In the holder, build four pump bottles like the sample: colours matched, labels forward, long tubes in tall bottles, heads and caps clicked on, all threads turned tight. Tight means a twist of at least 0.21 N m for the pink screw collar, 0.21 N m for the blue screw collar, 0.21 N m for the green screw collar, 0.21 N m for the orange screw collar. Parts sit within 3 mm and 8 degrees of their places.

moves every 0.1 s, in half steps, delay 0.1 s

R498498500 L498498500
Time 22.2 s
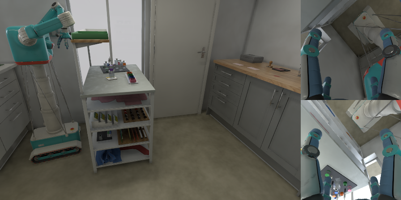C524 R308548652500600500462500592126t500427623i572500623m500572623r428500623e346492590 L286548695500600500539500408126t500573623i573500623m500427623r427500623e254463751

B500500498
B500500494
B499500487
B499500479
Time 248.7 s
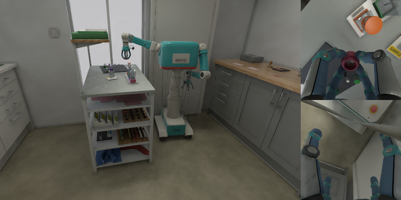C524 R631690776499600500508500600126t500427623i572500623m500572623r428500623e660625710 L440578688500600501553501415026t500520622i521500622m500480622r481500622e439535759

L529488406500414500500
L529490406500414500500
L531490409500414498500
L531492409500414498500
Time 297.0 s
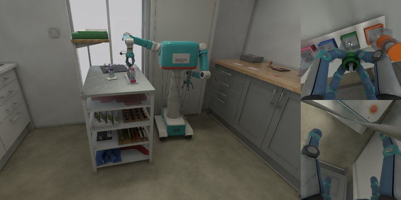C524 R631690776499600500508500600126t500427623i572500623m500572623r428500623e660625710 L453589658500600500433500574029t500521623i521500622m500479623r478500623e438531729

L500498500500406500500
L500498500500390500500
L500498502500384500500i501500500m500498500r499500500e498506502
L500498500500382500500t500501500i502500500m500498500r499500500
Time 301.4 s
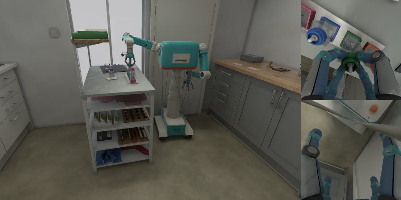C524 R631690776499600500508500600126t500427623i572500623m500572623r428500623e660625710 L453589658500600499400500502026t500519622i520500622m500479622r480500622e438531729

hold
L502498500500518500500
L502498500500532500500
L500498500500524500500
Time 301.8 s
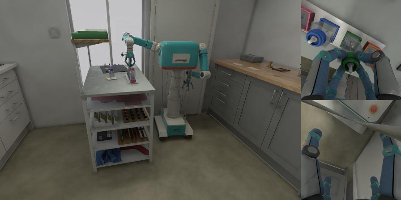C524 R631690776499600500508500600126t500427623i572500623m500572623r428500623e660625710 L453589658500600499400500508026t500519622i520500622m500479622r480500622e438531729

hold
hold
L502498500500500498500t500488494i484500493m500516492r517500492
L502498500500496498500t500496498i494500498m500506498r506500498
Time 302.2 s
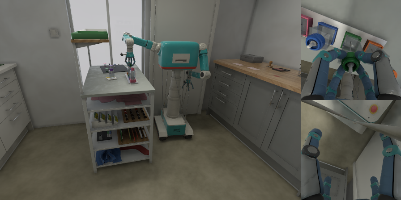C524 R631690776499600500508500600126t500427623i572500623m500572623r428500623e660625710 L453589658500600499401500517026t500519622i520500622m500479622r480500622e438531729

L500498500500496500500t500501500i501500500m500499500r499500500
Lt500502500i502500500m500498500r498500500
Lt500503500i503500500m500497500r497500500
L500494500t500504500i504500500m500496500r496500500
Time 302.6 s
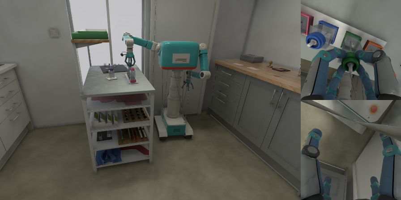C524 R631690776499600500508500600126t500427623i572500623m500572623r428500623e660625710 L453589658500600499401500514030t500521623i522500623m500477623r478500623e438531729

L500474502t500508500i508500500m500492500r492500500
L496454504500502500500t500500501i499500500m500501500r501500500
L482446516500508500500t500498500i498500500r502500500
L467450533500514500500e495508534
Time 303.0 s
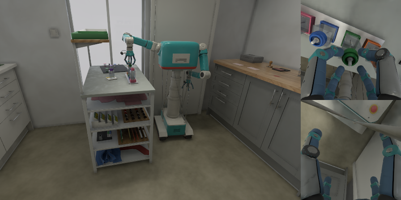C524 R631690776499600500508500600126t500427623i572500623m500572623r428500623e660625710 L453583659500600499401500515039t500526623i526500623m500473623r474500623e438531731

L442460555500520500500t500499500e492514558
L423474573502526500500
L414494582502530500500
L412510582502528500500
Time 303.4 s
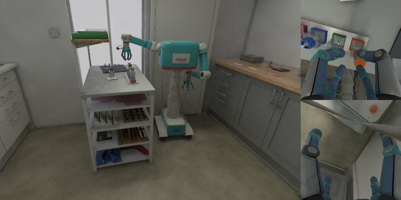C524 R631690776499600500508500600126t500427623i572500623m500572623r428500623e660625710 L441576670500600500404500529034t500524623i524500623m500477622r476500623e437533742

L412520582502526500500m500500501
L414526582500524502500
L416530582500524502500
L416532582500522500500e513516553
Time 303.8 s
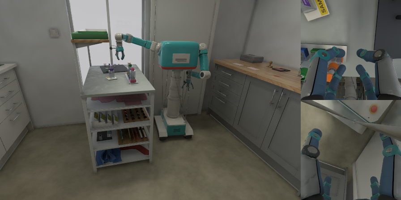C524 R631690776499600500508500600126t500427623i572500623m500572623r428500623e660625710 L422580688500600500412500548034t500524623i524500623m500476623r476500623e439535758

L416534580500522500500e512518545
L416538578500520500500e509514533
L416546574500520502500e506514523
L419556569500518502500e501520512
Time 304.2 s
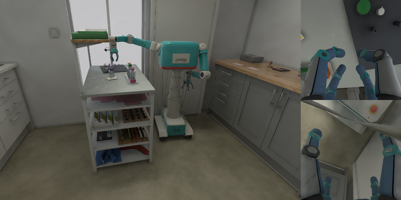C524 R631690776499600500508500600126t500427623i572500623m500572623r428500623e660625710 L404588705501600500421501561034t500524623i524500623m500476623r476500623e441538767

L422568559500516500500e496526500
L427574549500514500500e491532489
L445566533500510502500e487534485
L462550518500508502500
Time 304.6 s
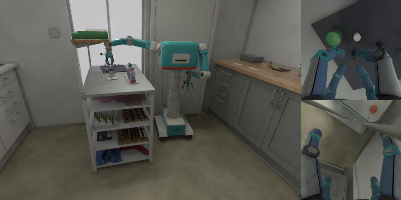C524 R631690776499600500508500600126t500427623i572500623m500572623r428500623e660625710 L387603719501600499430501571034t500524623i524500623m500477623r476500623e440544768

L481526508
L494506503
L500498500
hold
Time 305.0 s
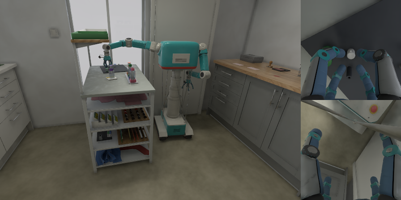C524 R631690776499600500508500600126t500427623i572500623m500572623r428500623e660625710 L381610721500600499432501573034t500524623i524500623m500477623r476500623e439548766

hold
hold
L500512500500498500500
L500524500500494500500
L500530500500494500500
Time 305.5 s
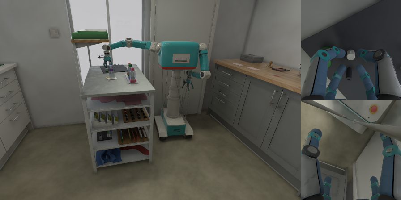C524 R631690776499600500508500600126t500427623i572500623m500572623r428500623e660625710 L382612721500600499431500573034t500524623i524500623m500477623r476500623e439548766

L500528500500496500500
L500516500
L500504500500498500500t500496500i497500501m500505500r503500501
Lt500495500i496500501r504500501
